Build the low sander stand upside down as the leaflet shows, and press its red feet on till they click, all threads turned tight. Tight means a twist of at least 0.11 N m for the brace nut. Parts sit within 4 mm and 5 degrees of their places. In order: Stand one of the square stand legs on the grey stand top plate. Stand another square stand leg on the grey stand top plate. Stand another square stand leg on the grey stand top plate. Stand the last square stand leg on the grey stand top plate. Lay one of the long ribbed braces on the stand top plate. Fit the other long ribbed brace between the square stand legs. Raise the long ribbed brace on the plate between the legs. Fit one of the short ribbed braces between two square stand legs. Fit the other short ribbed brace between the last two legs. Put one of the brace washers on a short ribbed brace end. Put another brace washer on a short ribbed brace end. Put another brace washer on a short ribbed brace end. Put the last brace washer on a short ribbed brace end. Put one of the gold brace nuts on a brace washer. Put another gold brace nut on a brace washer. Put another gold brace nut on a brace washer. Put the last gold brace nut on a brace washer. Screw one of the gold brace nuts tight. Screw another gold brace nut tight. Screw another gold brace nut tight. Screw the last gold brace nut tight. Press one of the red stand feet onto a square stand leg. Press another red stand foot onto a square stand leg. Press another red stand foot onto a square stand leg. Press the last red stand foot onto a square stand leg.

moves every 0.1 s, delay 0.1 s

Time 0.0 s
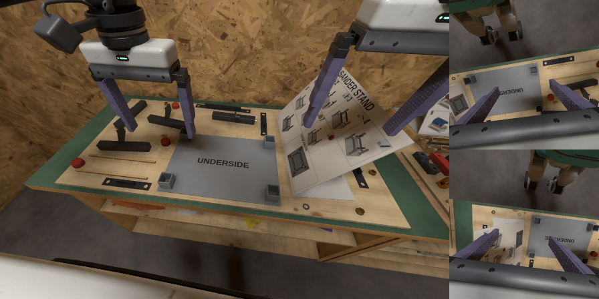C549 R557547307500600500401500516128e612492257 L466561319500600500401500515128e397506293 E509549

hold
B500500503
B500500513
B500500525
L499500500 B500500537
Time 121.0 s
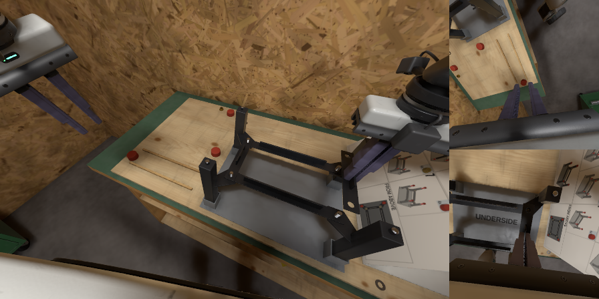C549 R571578299500600500591500460003e626506247 L429555318497597524440517422022e371516266 E509549

hold
hold
R500499500
R500500500
R500502500
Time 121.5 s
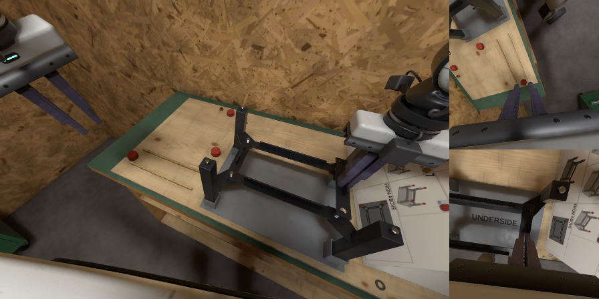C549 R571583298500600500591500460003e627508248 L429555318497597524440517422022e371516266 E509549

R500504499500501500500
R500505499500501499500
R500505499
R500505500
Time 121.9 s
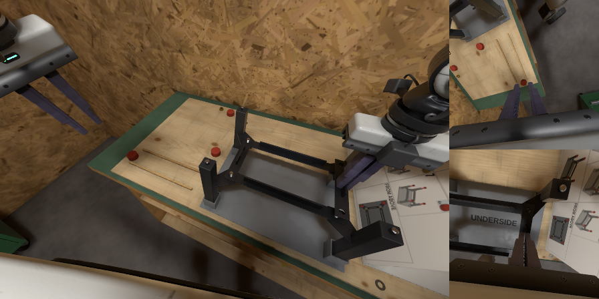C549 R571585298500600500591500459003e626508248 L429555318497597524440517422022e371516266 E509549

R500505500
R500505500
R500505500
R500505500
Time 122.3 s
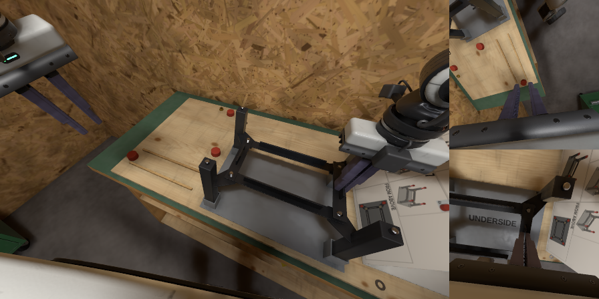C549 R571587298501600500591499459003e627509249 L429555318497597524440517422022e371516265 E509549

R500505500
R500505500
R500504500
hold
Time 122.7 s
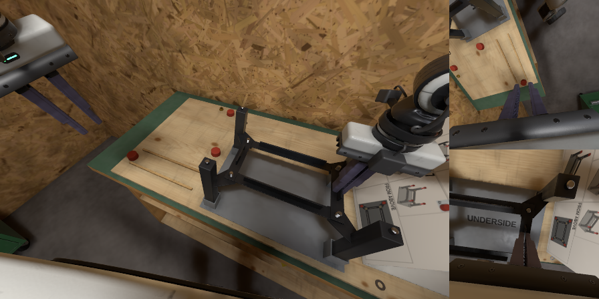C549 R571589298500600500591500459003e627510249 L429555318497597524440517422022e371516266 E509549

hold
E497500
E483502
E467504
E462505
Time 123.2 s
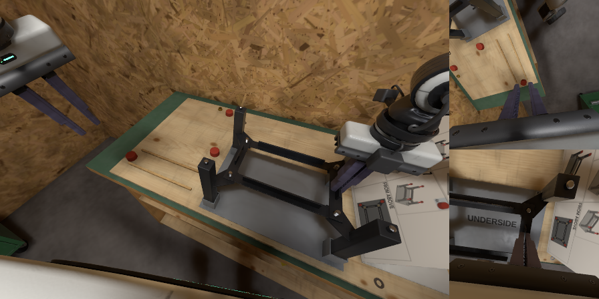C549 R571589299500600500591500460003e627510250 L428556318497597524440517421022e371516265 E508549

E473504
hold
hold
hold
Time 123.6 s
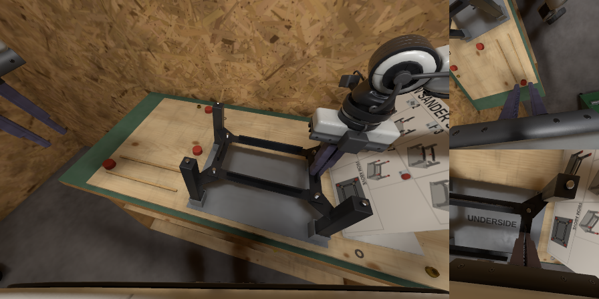C550 R561589308500600500596500472003e623510267 L417555307493597523452517414022e368516247 E501550

hold
hold
hold
R500501500
R500500500500500500519
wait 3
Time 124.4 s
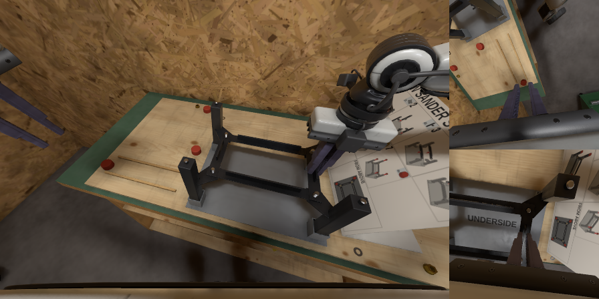C550 R560589309500600500596500473020e622510268 L416555307493597523453517414022e367516245 E500550

R500498500
R500487500
R501473500500501500511
R504458500500505500500e499484491
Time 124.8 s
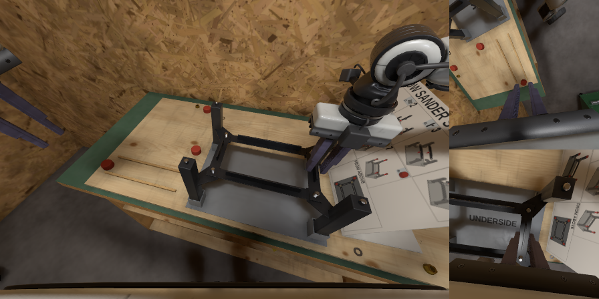C550 R560585308500600500596500473032e622509268 L416555307493597523453517414022e367516245 E500550

R507447500500509500500
R514444502500512500500
R522446503499515500500
R531451504499517500500
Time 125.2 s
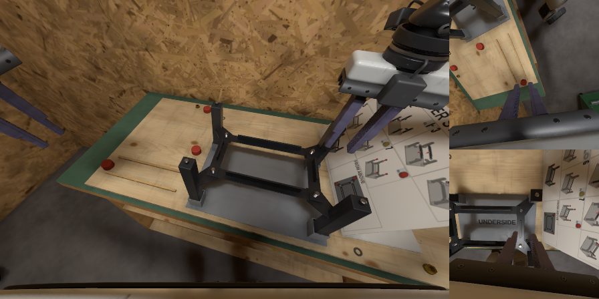C550 R565562309500600501591500459033e623503263 L417555307493597523453517414022e368516245 E500550

R538456505500519499500e504492484
R545463506500521499500e505495484
R550470507500523499500e506500486
R554479508500524500500e507504488
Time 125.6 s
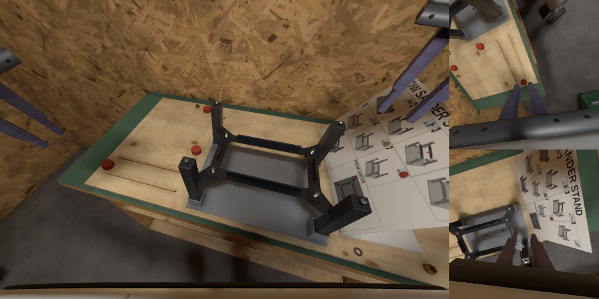C550 R583543311500600501574501433033e626500256 L417555307493597523453517414022e368516246 E500550

R557486508499524499500e507505490
R559493508499524499500e506506492
R559500509500524499500
R559508509500524499500
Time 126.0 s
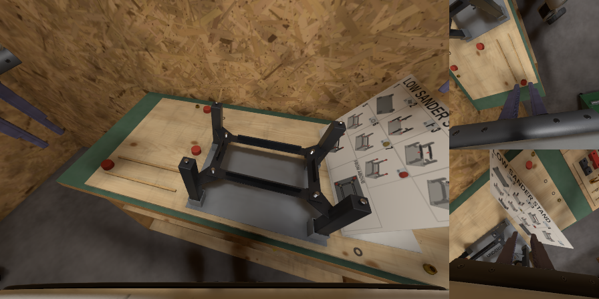C550 R608537315499600500545500411033e629502251 L417555307493597523453517414022e368516245 E500550

R558515508500524498500
R557522508500523498500
R554528508500522498500
R551534508500521498500
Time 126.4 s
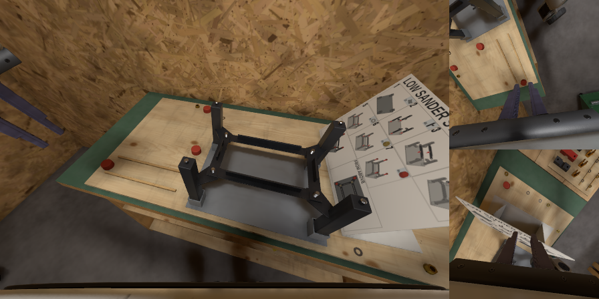C550 R633544318499600499511500401033e631507250 L417555307493597523453517414022e368516245 E500550

R547538507500520499500e503511502
R543544506501519499500e504512501
R538548506501517498500e503512503
R533552506500515498500
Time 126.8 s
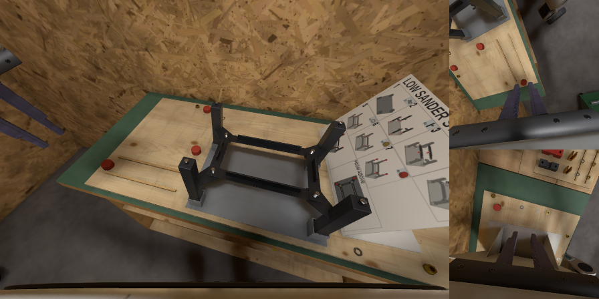C550 R652562320499600500480499402033e632512250 L417555307493597523453517414022e367516245 E500550

R528554505500514499500
R523556504501513499500
R518558503501511499500
R513559502500510499500
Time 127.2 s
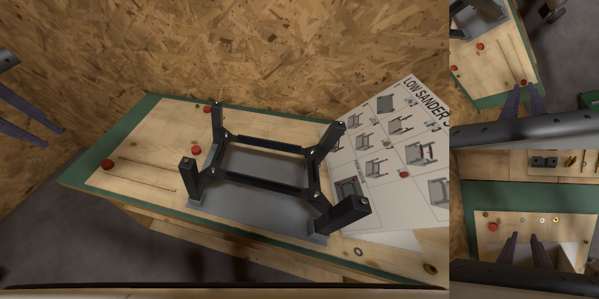C550 R664586322499600500460499408033e633519254 L416555307493597523453517414022e368516245 E500550

R509557501500508499500
R505547501501506499500
R503535501501504500500
R501518501
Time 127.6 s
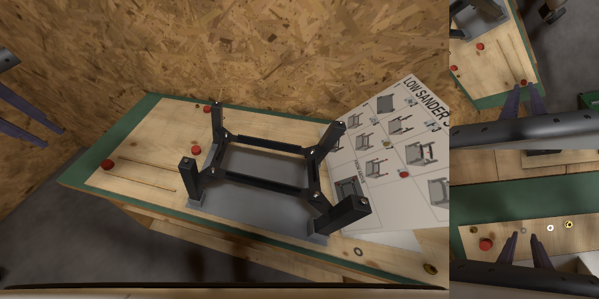C550 R667609322500600500450500413033e632526257 L416555307493597523453517414022e367516245 E500550

R500505500
R499500500
hold
R500501501
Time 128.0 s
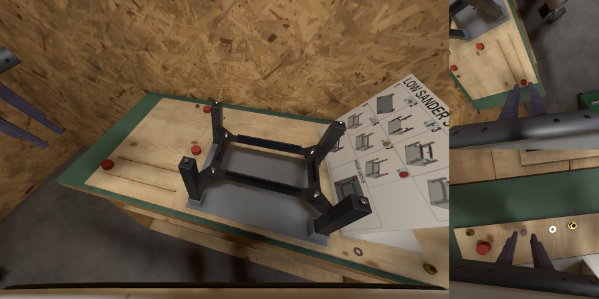C550 R667612322500600500450500414033e632528258 L417555307493597523453517414022e368516246 E500550

R500508501
R499514501500500499500
R500516501
R500515500
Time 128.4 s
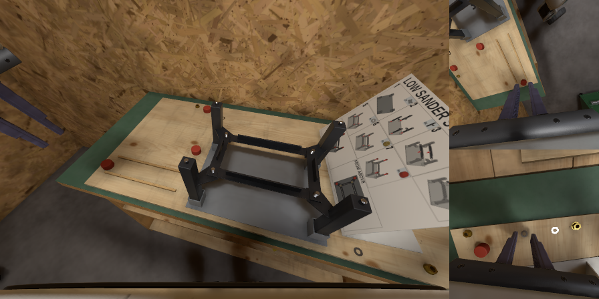C550 R667615323500600500450500414033e632529259 L417555307493597523453517414022e368516245 E500550

R500512500
R500510500
hold
hold
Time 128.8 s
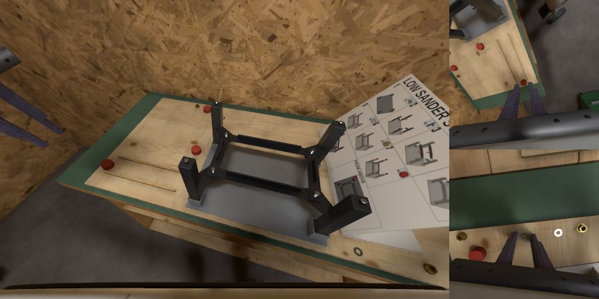C550 R667620323500600500450500414033e631531260 L417555307493597523453517414022e368516246 E500550

R501503500
R501503500500500500483
hold
hold
hold
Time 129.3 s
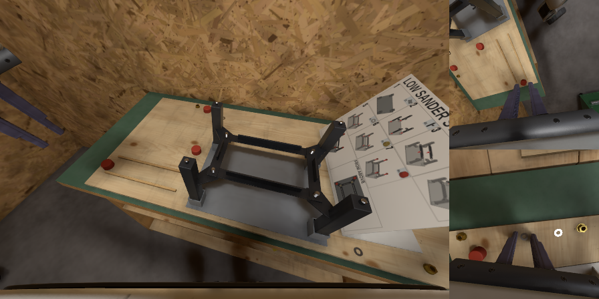C550 R667620323500600500450500414033e631532261 L417555307493597523453517414022e368516246 E500550

hold
hold
R500499500
R500491500500500500495
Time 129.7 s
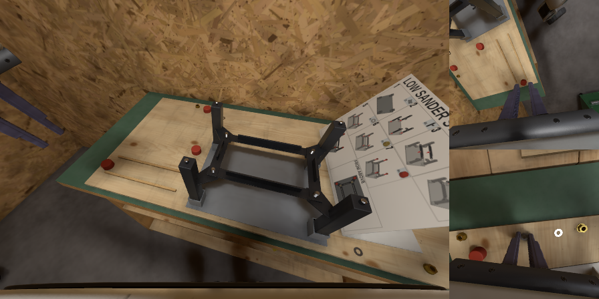C550 R667620323500600500449500414019e631532261 L417555307493597523453517414022e368516246 E500550

R500481500
R500474499
R500478499
R500490500
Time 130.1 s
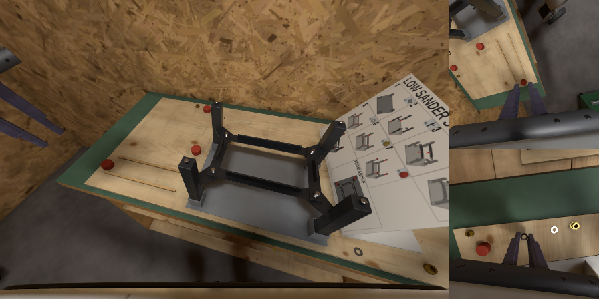C550 R667612323500600500449501414019e632529258 L417555307493597523453517414022e368516246 E500550

R500498500
hold
hold
R499483500500498500500
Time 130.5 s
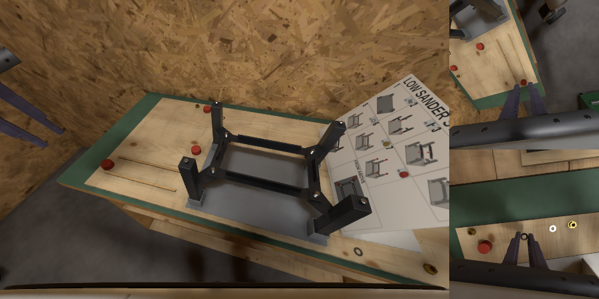C550 R667610323500600500449500414019e632528258 L417555307493597523453517414022e368516245 E500550

R497465501500496500500
R493452501500495500500
R489446501499494500500
R483444501499493500500
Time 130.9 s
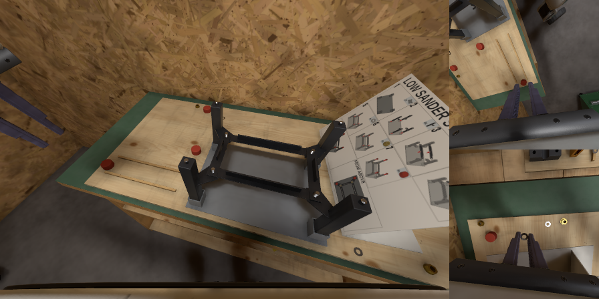C550 R666597323500600501454501411019e633524255 L416555307493597523453517414022e368516246 E500550

R477444502499492500500
R472447502499491500500
R468450503500490500500e496480501
R464454503500490500500
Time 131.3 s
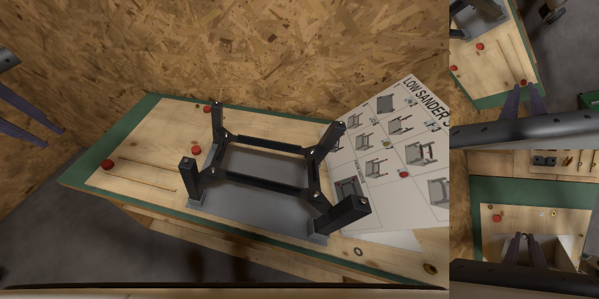C550 R654569324501600500467500406019e632517254 L417555307493597523453517414022e368516246 E500550

R460456503499489501500
R457459504499489501500
R454463505499488501500
R452466505500488500500
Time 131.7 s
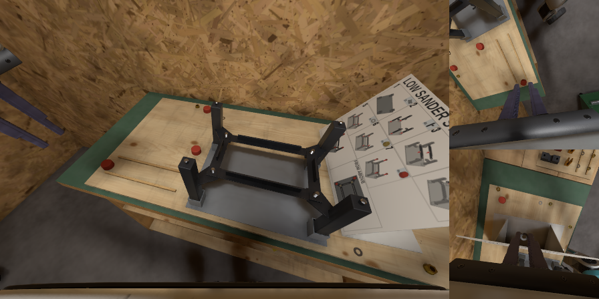C550 R636550326501600500483500401019e630509255 L416555307493597523453517414022e368516245 E500550

R449469505500488500500
R447472505499488501500e484480512
R446475505499488501500e481476511
R445478505500487501500e480476510
